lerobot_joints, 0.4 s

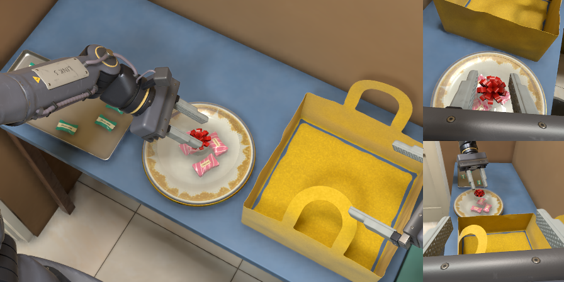R joints 29 25 13 72 42 93 66, 503 -232 289, 8 93 -37, 99 -1 17, 110. L joints -37 26 -46 112 -115 -52 -118, 476 83 127, 30 -70 -65, -92 -39 0, 40. Torso joints 360. Camera 98 -222 1124, 34 25 -91, 58 -81 0
{"right_j1.pos": 28.5, "right_j2.pos": 25.0, "right_j3.pos": 13.4, "right_j4.pos": 71.7, "right_j5.pos": 42.0, "right_j6.pos": 93.3, "right_j7.pos": 66.0, "right_grip.pos": 100, "left_j1.pos": -36.9, "left_j2.pos": 25.9, "left_j3.pos": -46.2, "left_j4.pos": 112.0, "left_j5.pos": -115.1, "left_j6.pos": -51.7, "left_j7.pos": -118.0, "left_grip.pos": 37, "t1.pos": 359.7}

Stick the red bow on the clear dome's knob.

{"right_j1.pos": 28.5, "right_j2.pos": 25.0, "right_j3.pos": 13.4, "right_j4.pos": 71.7, "right_j5.pos": 42.0, "right_j6.pos": 93.3, "right_j7.pos": 66.0, "right_grip.pos": 100, "left_j1.pos": -36.6, "left_j2.pos": 26.1, "left_j3.pos": -46.1, "left_j4.pos": 112.0, "left_j5.pos": -114.8, "left_j6.pos": -51.8, "left_j7.pos": -118.4, "left_grip.pos": 18, "t1.pos": 359.7}
